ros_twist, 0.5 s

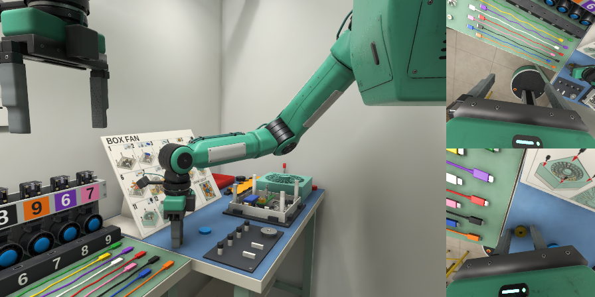R 532 -90 14, 0 0 -100, 31 -95 0, 42. L 529 230 322, 0 0 -100, 0 -100 0, 110. Base. Camera 228 511 336, 29 -95 -13, -96 -30 1

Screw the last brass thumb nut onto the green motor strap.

right_twist: {linear: {x: -0.001, y: 0.000, z: 0.010}, angular: {x: 0.00, y: 0.00, z: 0.00}}
right_gripper: {position: 0.000}
left_twist: {linear: {x: 0.000, y: 0.000, z: 0.000}, angular: {x: 0.00, y: 0.00, z: 0.00}}
left_gripper: {position: 0.110}
cmd_vel: {linear: {x: 0.000, y: 0.000}, angular: {z: 0.000}}
